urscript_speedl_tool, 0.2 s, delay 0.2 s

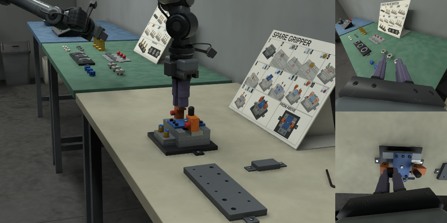R 41 348 1282, 0 100 0, 53 -1 -85, 15. L -267 264 1989, 30 38 87, 85 32 -43, 29. Base. Camera 455, 0 28 96, 100 -2 0

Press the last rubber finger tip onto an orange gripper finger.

speedl(in_tool([0.000, 0.000, 0.000, 0.00, 0.00, 0.00]), a=5) # right
rq_move(174) # right
speedl(in_tool([0.000, 0.000, 0.000, 0.00, 0.00, 0.00]), a=5) # left
rq_move(177) # left
set_base([0.000, 0.000, 0.00])
